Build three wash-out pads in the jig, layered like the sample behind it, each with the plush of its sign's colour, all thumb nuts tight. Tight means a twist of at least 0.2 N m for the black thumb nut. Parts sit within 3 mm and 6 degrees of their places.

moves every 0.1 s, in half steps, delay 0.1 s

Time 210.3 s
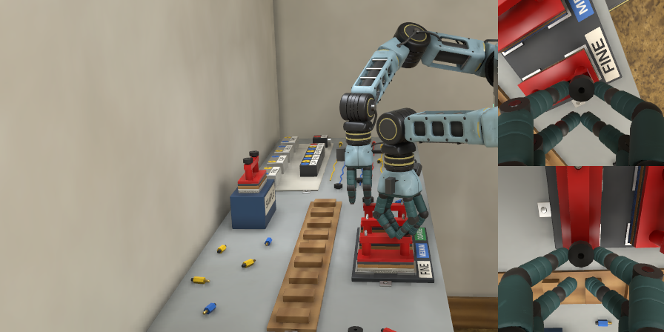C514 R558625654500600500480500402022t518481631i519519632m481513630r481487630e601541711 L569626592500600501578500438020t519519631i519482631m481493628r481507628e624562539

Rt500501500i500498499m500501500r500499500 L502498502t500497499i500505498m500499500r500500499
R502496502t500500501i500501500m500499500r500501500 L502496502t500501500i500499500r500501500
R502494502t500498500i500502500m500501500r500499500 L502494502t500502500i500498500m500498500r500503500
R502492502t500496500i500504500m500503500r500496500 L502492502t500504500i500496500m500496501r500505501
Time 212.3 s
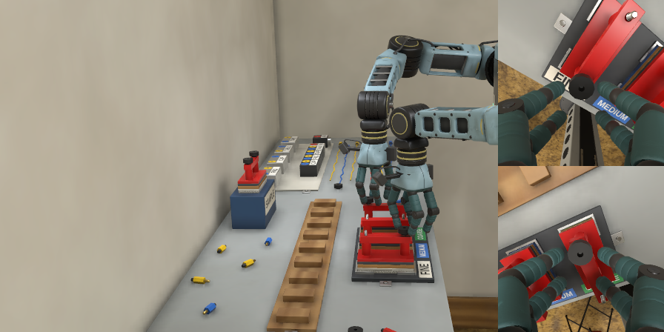C514 R567624651500600500545500589034t518475631i519525632m481525631r481476631e599549718 L577625598500600500452500588033t519525631i519475631m481476631r481525631e625562539

R503500524500354500500e501504522 L485498517500362500500
R497498525500354500500 L482498512500362500500e477512509
R495498524500354500500 L481498508500360500500
R490498520500354500500 L480498502500360500500
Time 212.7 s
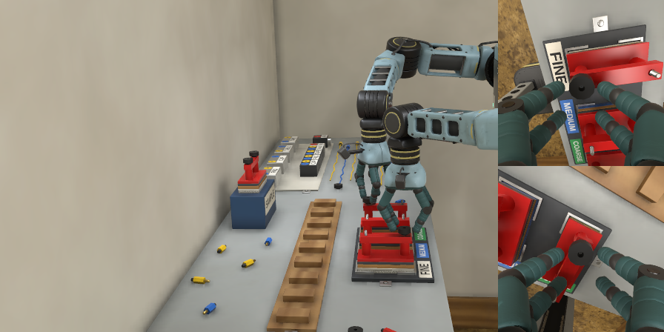C514 R567624655500600500461500592034t518475632i519525632m481525631r481476631e599550722 L574625600500600500403500523033t519525631i519475631m481476631r481525631e621565540

R487500517500352500500 L479500498500360500500
R482500514500352500500 L480500494500360500500
R479500508500354500500 L483498489500360500500
R478500503500354500500 L487498486500360500500
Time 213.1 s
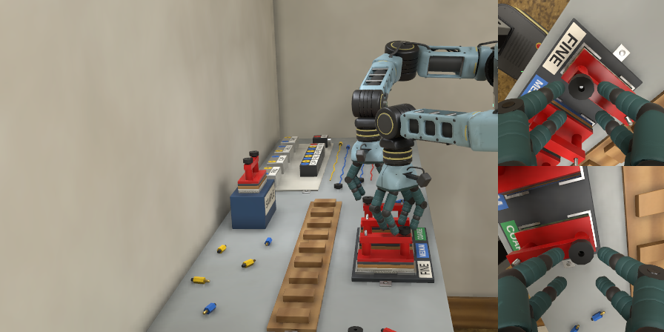C514 R564624658500600500404500528034t518475632i519525632m481525631r481476631e599552725 L570625600500600500418500443033t519525631i519475631m481476631r481525631e619566541

R479498498500354500500 L490498482500360500500
R482498493500354500500 L494500481500360500500
R486498493500384500500 L500498480500362500500
R495500495500430500500 L504498479500362500500
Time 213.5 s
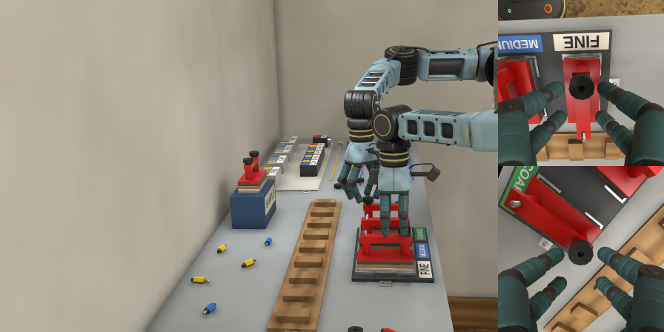C514 R560624657500600500417500445034t518475632i519525632m481525631r481476631e598555723 L568625597500600501487500401033t519525631i519475631m481476631r481525631e620566541

L507498482500390500500
L506498491500434500500
L504498499
hold
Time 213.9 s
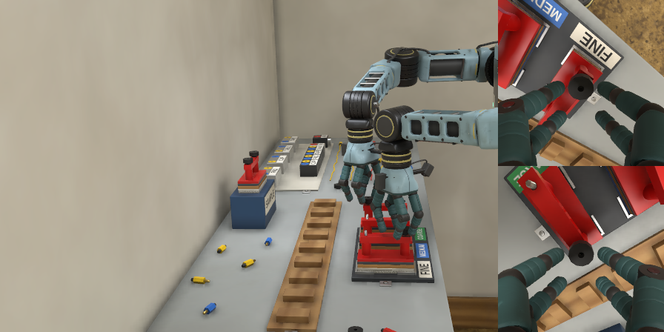C514 R560624657501600500429500429034t518475632i519525632m481525631r481476631e598556722 L568625594500600500545501411033t519525631i519475631m481476631r481525631e622564540

hold
Rt500502500i500498500m500499500r500502500 Lt500499500i500502500m500501500r500498500
R502498502500500502500t500506500i500494500m500495500r500505500 Lt500495500i500506500m500505500r500495500
R502500502 L502500502498500498500
R501500504t500506500i500494500m500495500r500505500 Lt500495500i500506500m500505500r500495500
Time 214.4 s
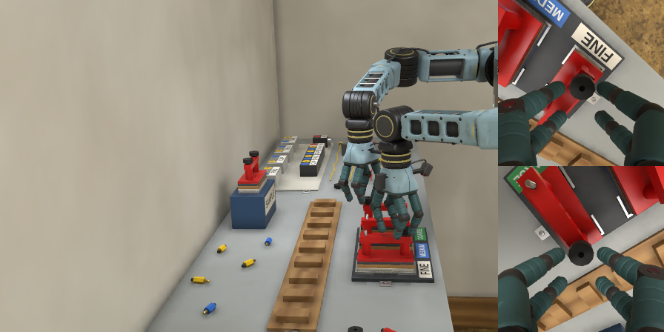C514 R560624657500600500429500429031t518477632i519524632m481524631r481477631e598556722 L568625594500600500545500411030t519523631i519477631m481477631r481523631e622564540

R501502504t500501499i500498499m500498500r500502499 Lt500499500i500502500m500501500r500498500
Rt500508497i500488496m500490497r500511496 Lt500489496i500517493m500516494r500483494
R503502504500508500500t500515494i500477490m500480492r500521491 L500500502500508502500t500479490i500531483m500530484r500470484
R508500507500548500500t500521491i500469485m500472486r500529486 L500500508500546500500t500475488i500537478m500534480r500466479
